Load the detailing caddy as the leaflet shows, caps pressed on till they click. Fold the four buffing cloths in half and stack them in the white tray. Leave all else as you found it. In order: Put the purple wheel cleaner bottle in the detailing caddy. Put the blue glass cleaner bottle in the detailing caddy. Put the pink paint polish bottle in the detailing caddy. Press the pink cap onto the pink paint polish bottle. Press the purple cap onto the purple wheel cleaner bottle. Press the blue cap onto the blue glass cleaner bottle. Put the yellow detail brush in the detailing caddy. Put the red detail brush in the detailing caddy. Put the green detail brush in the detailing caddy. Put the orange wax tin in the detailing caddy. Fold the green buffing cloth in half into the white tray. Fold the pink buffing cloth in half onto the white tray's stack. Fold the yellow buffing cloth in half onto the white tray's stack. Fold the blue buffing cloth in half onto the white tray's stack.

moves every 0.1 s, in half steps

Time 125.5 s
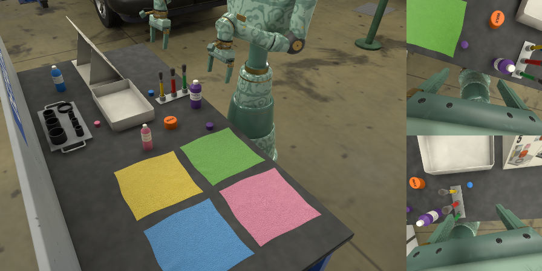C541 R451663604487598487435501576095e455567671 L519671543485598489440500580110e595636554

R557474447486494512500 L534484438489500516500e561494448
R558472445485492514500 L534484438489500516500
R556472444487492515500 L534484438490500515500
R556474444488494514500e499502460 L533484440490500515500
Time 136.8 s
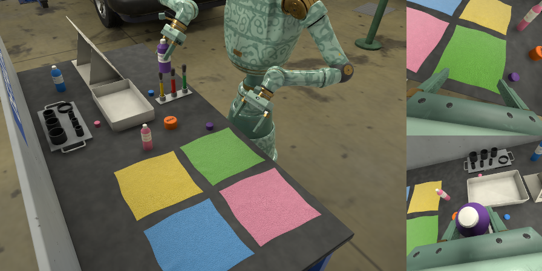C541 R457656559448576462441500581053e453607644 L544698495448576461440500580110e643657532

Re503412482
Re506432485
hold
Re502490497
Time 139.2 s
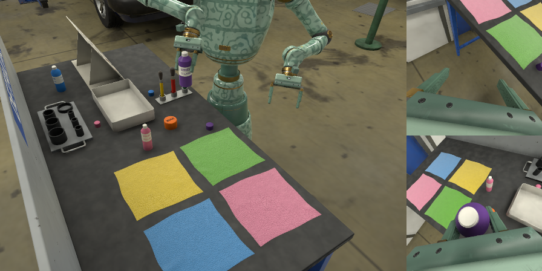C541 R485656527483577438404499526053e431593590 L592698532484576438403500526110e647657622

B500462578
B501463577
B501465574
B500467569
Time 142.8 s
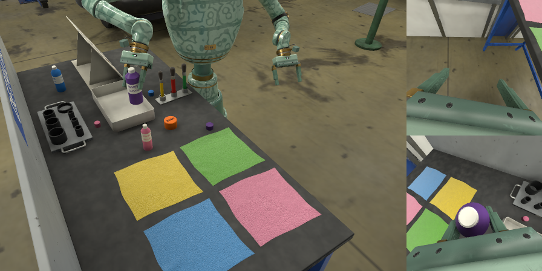C541 R432659501481576439405500530053e385598574 L607698577517576438404500474110e609657682

R404506494500520500500
R403506495500520500500
R403508498500520500500
R403510503500518500500
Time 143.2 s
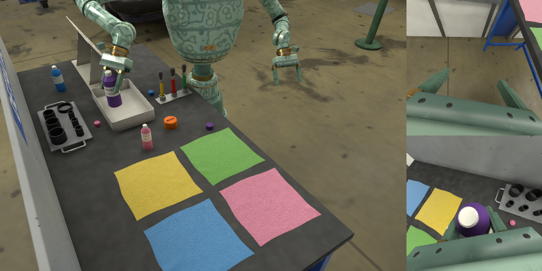C541 R411661499472577442410500544053e379600583 L607698577517576438404500474110e609657682

R404514508500518500500
R405516509499518502500
R403518510499520502500
R405522509500520500500
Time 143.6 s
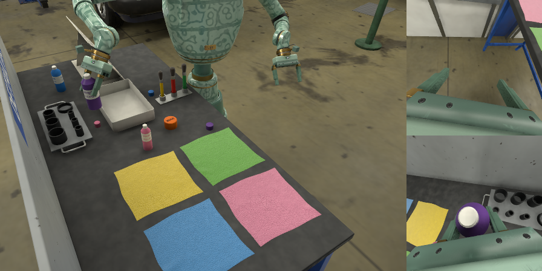C541 R389665501464576447417500556053e375602590 L607698577517576438404500474110e609657682

R407524508500518500500
R407526508500518500500
R409528504500520500500
R410532500500520500500
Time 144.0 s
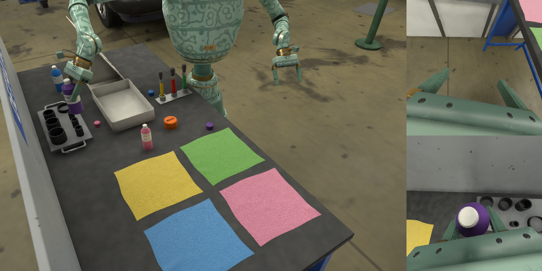C541 R369672502457577453426500567053e374603593 L607698577517576438404500474110e609657682

R414538491500518500500
R421542484500516500500e519502459
R435544481e522506454
R452540481e523508457
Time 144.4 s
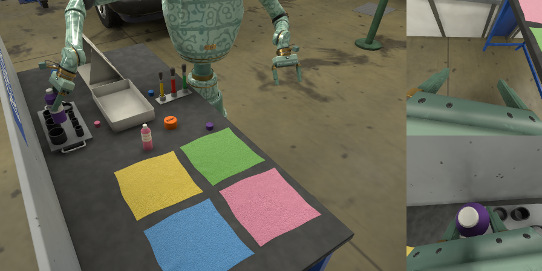C541 R351681499452577458434500575053e378604586 L607698577517576438404500474110e609657682

R469534485e520512465
R481524489
R492512494
hold
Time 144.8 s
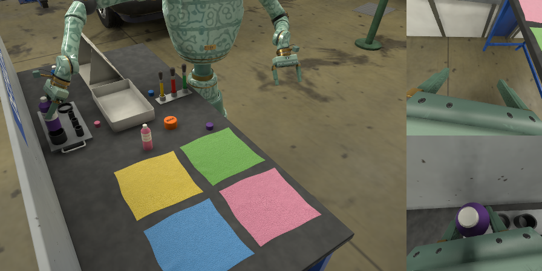C541 R346687496452577457434500575053e381606580 L607698577517576438404500474110e609657682

hold
hold
hold
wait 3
R505504496
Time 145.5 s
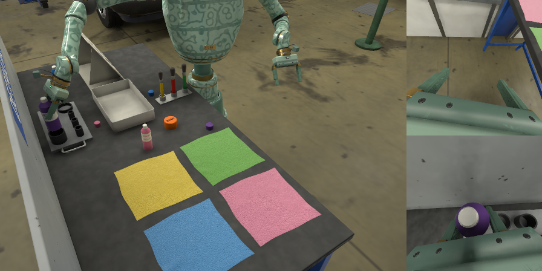C541 R346687496452577457434500575053e381606580 L607698577517576438404500474110e609657682

R507510490
R508512489
R507512490
hold
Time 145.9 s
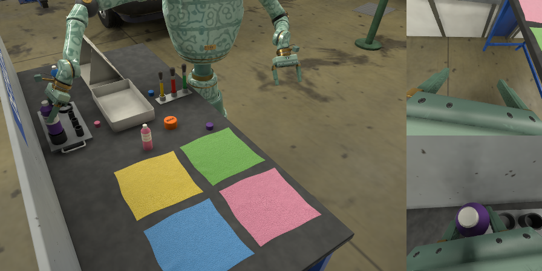C541 R347690494452577457434500575053e384607577 L607698577517576438404500474110e609657682

R500500500
hold
hold
hold
R502502501
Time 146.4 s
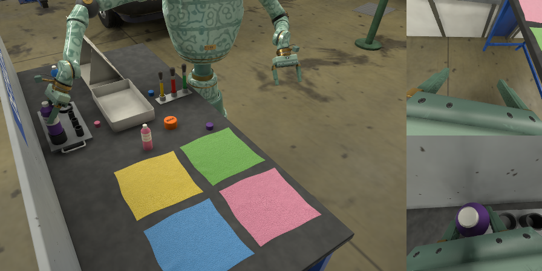C541 R347690493452577457434500575053e384608576 L607698577517576438404500474110e609657682

R502506501
R500508500
R500506500
R499506502500502500500
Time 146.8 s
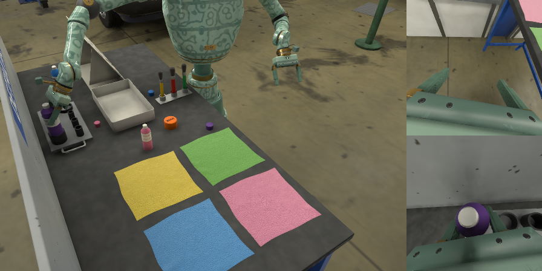C541 R347692493452577457434500575053e385609575 L607698577517576438404500474110e609657682

R500508503
R502508501
R500508500
R500508500
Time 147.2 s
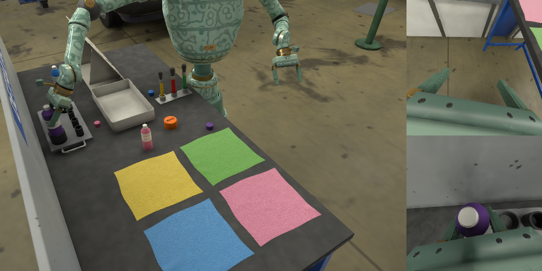C541 R347695493452577458434500575053e386610574 L607698577517576438404500474110e609657682

R502508501
R502508501
R502506501
R502506501
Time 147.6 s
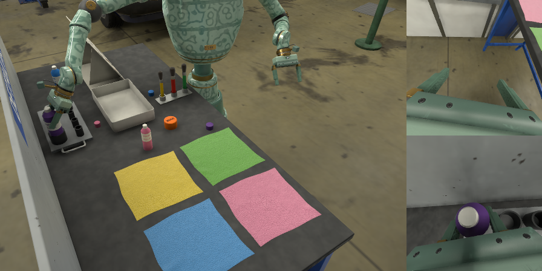C541 R347697493452577458434500575053e387611573 L607698577517576438404500474110e609657682

R499508502
R499508502
R502508501
R502508501
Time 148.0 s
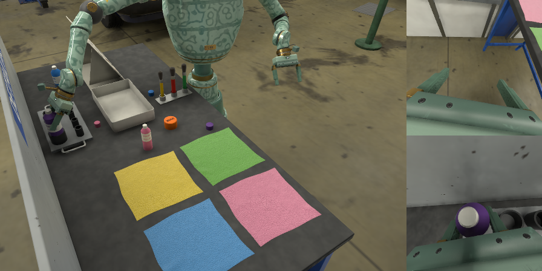C541 R347699493452577458434500575053e388613573 L607698577517576438404500474110e609657682

R500508500
R500508500
R502506501
R500506503
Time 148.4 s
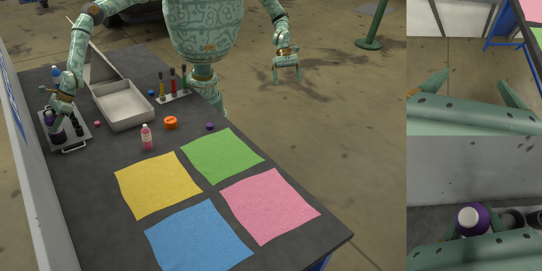C541 R347701493452577458434500575053e389614572 L607698577517576438404500474110e609657682

R499508502
R499510502
R500498500
hold
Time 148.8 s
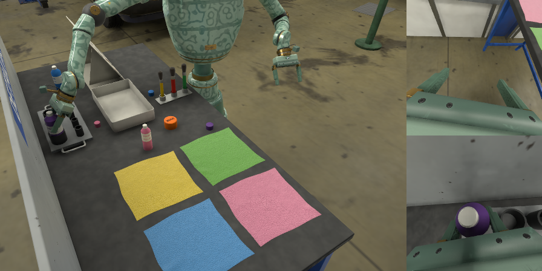C541 R348702493451576458434500575053e390615572 L607698577517576438404500474110e609657682

hold
hold
hold
hold
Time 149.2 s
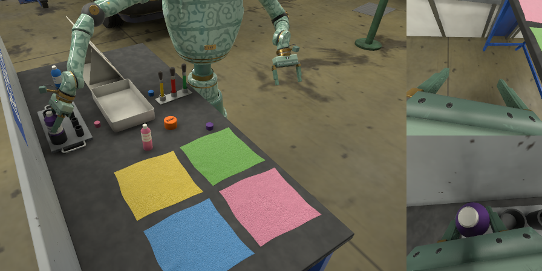C541 R347702493451577458434500575053e389615572 L607698577517576438404500474110e609657682

R500500500500500500523
hold
hold
hold
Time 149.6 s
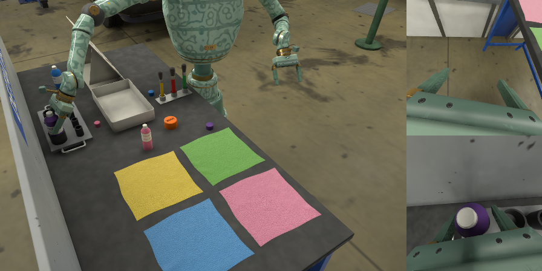C541 R347702493451577458434500575076e390615572 L607698577517576438404500474110e609657682

R502494504
R511476512
R521458519e462470540
R527450521
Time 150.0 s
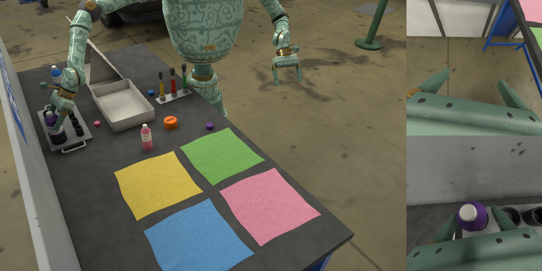C541 R350697496452577458434500575076e385611576 L607698577517576438404500474110e609657682

R526448523
R526450523
R522456521
R514474512
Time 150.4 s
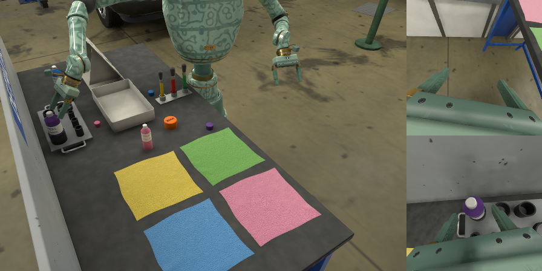C541 R355687500451577458434500575076e378606585 L607698577517576438404500474110e609657682

R505492503
hold
hold
hold
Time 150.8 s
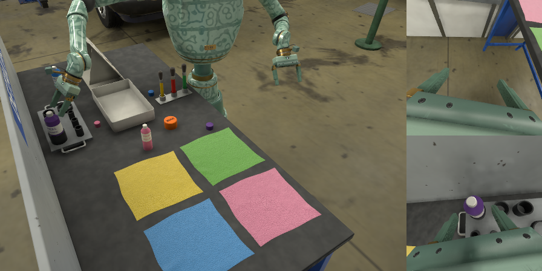C541 R356686501452577458434500576076e378605586 L607698577517576438404500474110e609657682

hold
R499500502
hold
R499500502
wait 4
Re498508506
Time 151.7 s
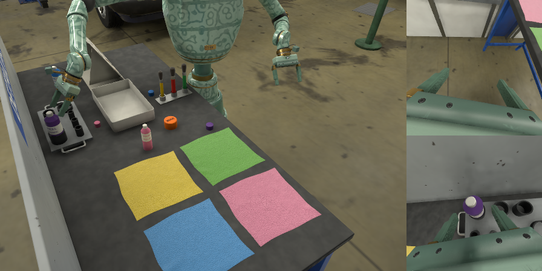C541 R356686501452577458434500576076e378605586 L607698577517576438404500474110e609657682

hold
Re498514510
hold
Re498514510
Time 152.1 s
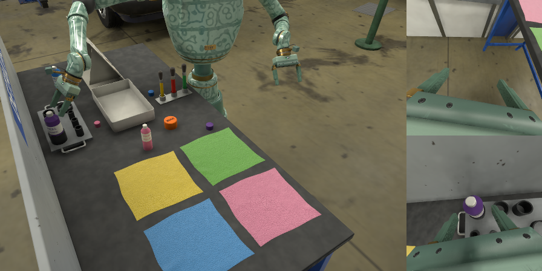C541 R356686501452577458434500576076e377608587 L607698577517576438404500474110e609657682

hold
Re499512509
hold
R499498502e499514509
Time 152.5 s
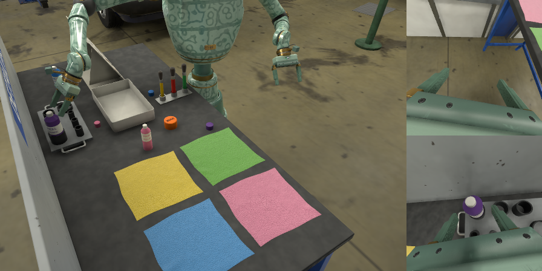C541 R356686501452577458434500576076e377611589 L607698577517576438404500474110e609657682

Re499518509
hold
Re500516507
Re500522510
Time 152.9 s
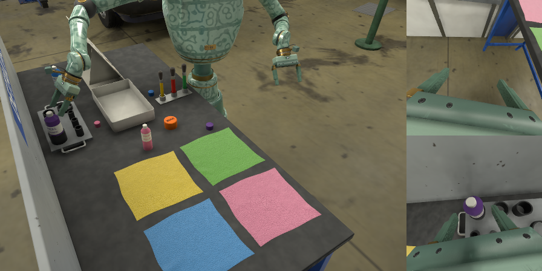C541 R356686501452577458434500575076e377614590 L607698577517576438404500474110e609657682

R499500502499500502500
hold
hold
R505490518501502498500
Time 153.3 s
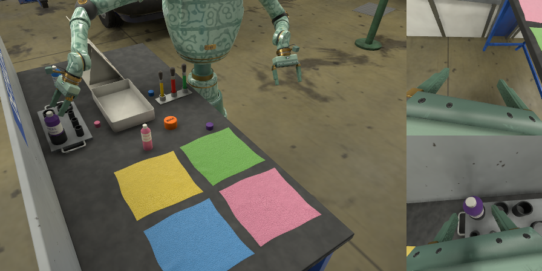C541 R356686501451576458434500575076e377616591 L607698577517576438404500474110e609657682

R506480541501506498500
R498476562502512497500
R489478575502518494500
R478482580503524492500
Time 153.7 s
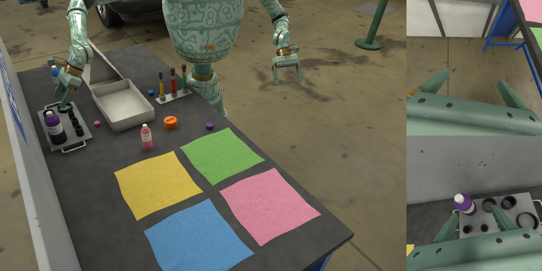C541 R355681513450578462441501581076e373604597 L607698577517576438404500474110e609657682

R470488581504528491500
R464492582504530491500
R457494585506532492500
R455494585506532492500
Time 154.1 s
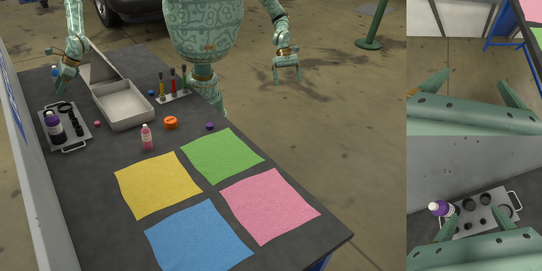C541 R348679531448582476460501592076e372591602 L607698577517576438404500474110e609657682

R456494584503530492500
R459496583503530492500
R461498580503530492500
R463500577503530492500
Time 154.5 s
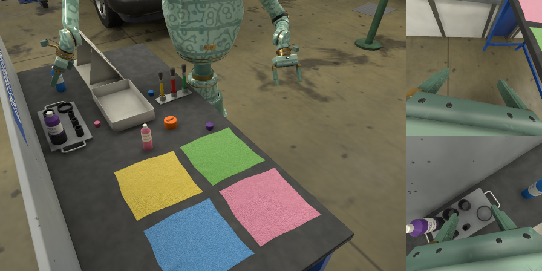C541 R338678549449585489482502598076e373580606 L607698577517576438404500474110e609657682

R465500574503532492500
R469502571502532494500
R471502570501530496500
R470504567500530497500
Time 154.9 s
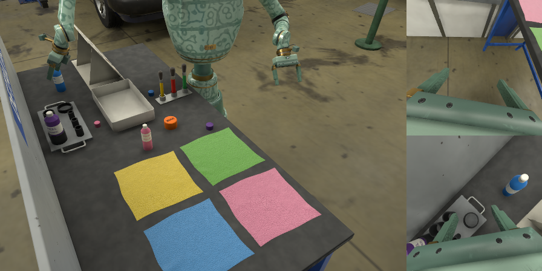C541 R331679564451587502505501600076e374575608 L607698577517576438404500474110e609657682

R473506566500532497500
R474506565501532498500
R475506563500530497500
R476510562501530496500
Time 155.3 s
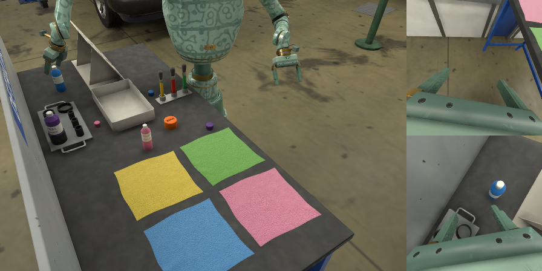C541 R325680578454588512528501596076e374574609 L607698577517576438404500474110e609657682

R476512562501530496500
R479512558500530497500
R478512556500530497500
R483512549500528497500
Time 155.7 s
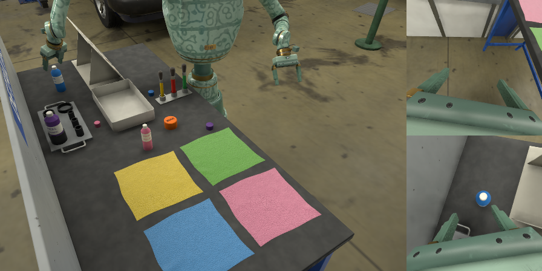C541 R320683591461589522550501587076e373575609 L607698577517576438404500474110e609657682

R487512540500524497500
R492508529501516498500
R493506520500510500500
R496502512500506500500
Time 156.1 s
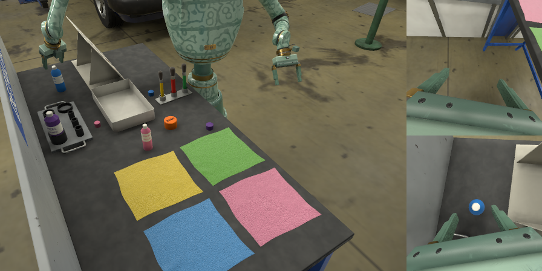C541 R318685598465590526560500580076e372577610 L607698577517576438404500474110e609657682

hold
hold
hold
hold
R498512503
